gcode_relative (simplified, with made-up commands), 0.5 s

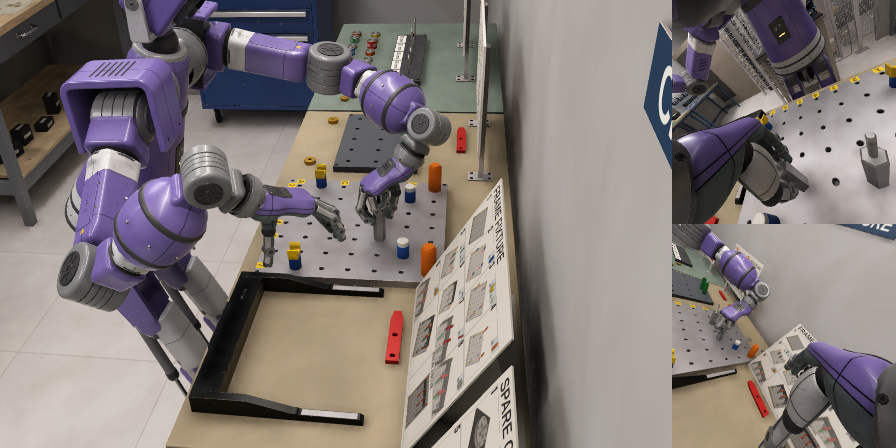R 388 -384 243, 14 10 -98, 81 56 17, 96, tips 15 -12 123, 21 106 124, 4 106 125, -13 107 122. L 474 -19 65, 0 0 -100, 92 40 0, 26, tips 16 -25 124, 24 -66 126, 6 -66 125, -10 -42 57. Base. Camera 626 -1335 924, -15 82 -55, 99 15 -6

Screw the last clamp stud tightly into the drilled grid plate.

T2 G91 G1 X-0.1 Y-0.2 Z-0.3 A-0.2 B-0.2 C53.4 S30.7
T2 M100 (thumb) -1.1 -0.8 0.0
T2 M100 (middle) 1.0 0.2 0.0
T2 M100 (ring) 0.1 1.7 6.2
